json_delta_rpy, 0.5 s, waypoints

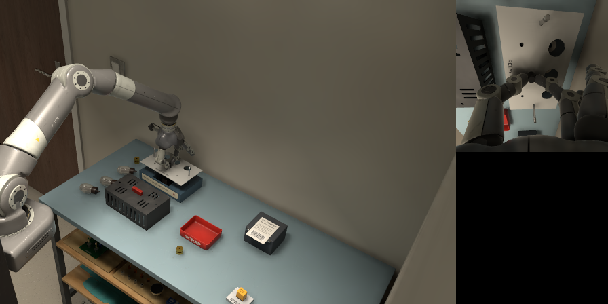R 723 -182 119, 5 -2 -100, 97 -25 6, 12, tips 0 -19 175, 30 109 170, 0 15 177, -30 108 170. Base. Camera -629 -861 1272, 77 25 -58, 37 -93 9

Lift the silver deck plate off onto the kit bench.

{"arm": {"position": {"x": -3.9, "y": -13.3, "z": 112.4}, "rotation": {"roll": 0.4, "pitch": 0.2, "yaw": 0.0}, "grip": 0.00, "thumb": {"thumb_x": 0.0, "thumb_y": 16.8, "thumb_z": -6.9}, "index": {"index_x": 0.0, "index_y": -11.3, "index_z": 5.8}, "middle": {"middle_x": 0.0, "middle_y": -25.6, "middle_z": -12.1}, "ring": {"ring_x": 0.0, "ring_y": -7.6, "ring_z": 3.6}}}
